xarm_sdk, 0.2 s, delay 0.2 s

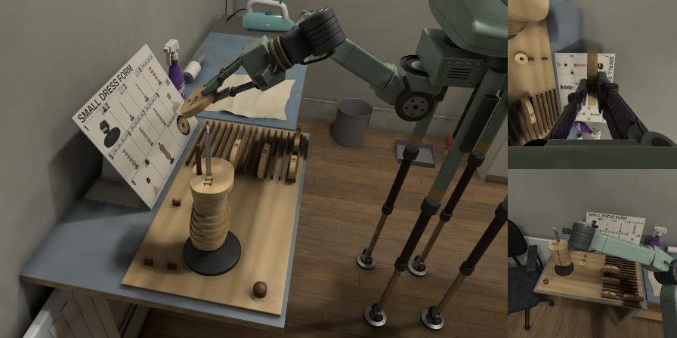R 766 352 350, 82 2 -57, 57 -5 82, 14. Base. Camera 643 1059 756, 3 -76 -65, -100 -8 4
arm.set_servo_cartesian([766.2, 352.4, 349.9, 124.6, -3.0, 89.3])
arm.set_gripper_position(103)
base.move(0.0, 0.0, 0.0)

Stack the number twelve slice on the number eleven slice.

arm.set_servo_cartesian([746.3, 412.3, 393.6, 107.2, -1.9, 90.2])
arm.set_gripper_position(0)
